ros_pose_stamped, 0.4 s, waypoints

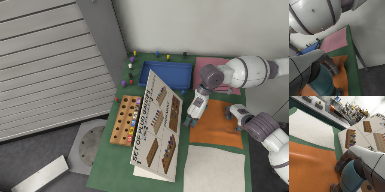R 771 -225 21, 5 -3 -100, 64 77 1, 44, tips 21 26 153, 30 90 154, 6 90 154. L 589 -189 21, 5 0 -100, -18 98 -1, 43, tips 21 -26 153, 30 -90 154, 6 -89 155. Base. Camera 911 193 945, 10 -53 -84, -99 3 -14
right_pose: {position: {x: 0.7708, y: -0.2245, z: 0.0207}, orientation: {x: 0.341, y: 0.939, z: -0.005, w: 0.027}}
right_gripper: {position: 0.0436}
right_thumb: {thumb_x: 0.0211, thumb_y: 0.0262, thumb_z: 0.1530}
right_index: {index_x: 0.0298, index_y: 0.0903, index_z: 0.1545}
right_middle: {middle_x: 0.0060, middle_y: 0.0900, middle_z: 0.1544}
left_pose: {position: {x: 0.5885, y: -0.1895, z: 0.0207}, orientation: {x: -0.090, y: 0.996, z: -0.002, w: 0.024}}
left_gripper: {position: 0.0432}
left_thumb: {thumb_x: 0.0208, thumb_y: -0.0259, thumb_z: 0.1531}
left_index: {index_x: 0.0297, index_y: -0.0897, index_z: 0.1545}
left_middle: {middle_x: 0.0061, middle_y: -0.0892, middle_z: 0.1548}
base: {forward: 0.0000, left: 0.0000, turn_left: 0.000}

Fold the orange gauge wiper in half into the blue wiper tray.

right_pose: {position: {x: 0.7714, y: -0.2243, z: 0.0200}, orientation: {x: 0.341, y: 0.940, z: -0.003, w: 0.028}}
right_gripper: {position: 0.0296}
right_thumb: {thumb_x: 0.0212, thumb_y: 0.0321, thumb_z: 0.1533}
right_index: {index_x: 0.0298, index_y: 0.0813, index_z: 0.1548}
right_middle: {middle_x: 0.0060, middle_y: 0.0800, middle_z: 0.1544}
left_pose: {position: {x: 0.5885, y: -0.1887, z: 0.0190}, orientation: {x: -0.090, y: 0.996, z: -0.002, w: 0.024}}
left_gripper: {position: 0.0305}
left_thumb: {thumb_x: 0.0211, thumb_y: -0.0333, thumb_z: 0.1532}
left_index: {index_x: 0.0295, index_y: -0.0872, index_z: 0.1550}
left_middle: {middle_x: 0.0061, middle_y: -0.0807, middle_z: 0.1548}
